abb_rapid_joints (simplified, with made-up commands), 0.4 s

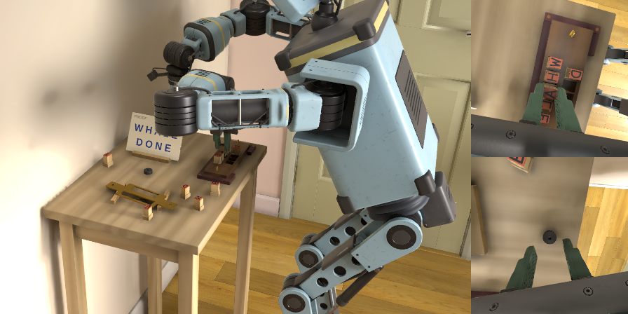R joints 125 15 -106 83 -82 77 -130, 545 -51 60, 0 -1 -100, 29 -96 1, 39. L joints 120 35 -102 129 -98 63 4, 367 54 55, 0 -30 -95, -100 2 -1, 18. Torso joints 380. Base. Camera -129 1587 863, 25 -85 -46, -95 -31 5
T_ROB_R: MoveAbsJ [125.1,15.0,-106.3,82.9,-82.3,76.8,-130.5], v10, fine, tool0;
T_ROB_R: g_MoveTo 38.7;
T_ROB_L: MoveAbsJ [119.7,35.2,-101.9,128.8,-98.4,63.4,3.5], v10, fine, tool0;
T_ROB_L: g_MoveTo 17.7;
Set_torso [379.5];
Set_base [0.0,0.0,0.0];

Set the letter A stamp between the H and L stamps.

T_ROB_L: MoveAbsJ [118.4,35.0,-102.6,128.1,-100.0,62.9,3.4], v30, fine, tool0;
T_ROB_L: g_MoveTo 11.8;
Set_base [0.0,0.2,0.0];
